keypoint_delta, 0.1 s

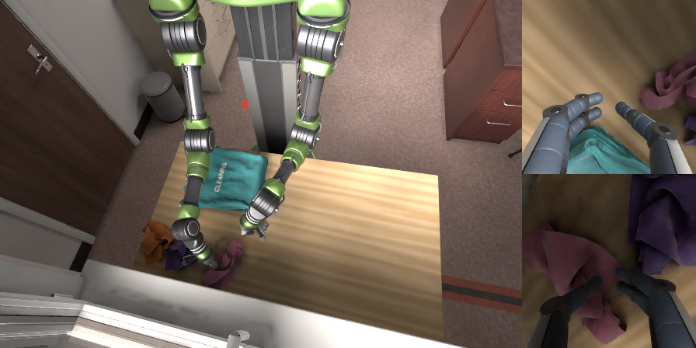R -338 1203 229, 0 100 0, -54 0 84, 18, tips 0 -18 146, 12 17 147, -12 17 146. L -153 1151 325, 0 100 0, -89 0 -46, 18, tips 0 18 146, 12 -17 147, -12 -17 147. Base. Camera 2022, -10 89 44, 99 11 0

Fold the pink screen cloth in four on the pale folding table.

R502506498500499500499500500t500500500i500500500m500500500 L500500500496500498504500502t500501500i500500500m500500500 B500500500
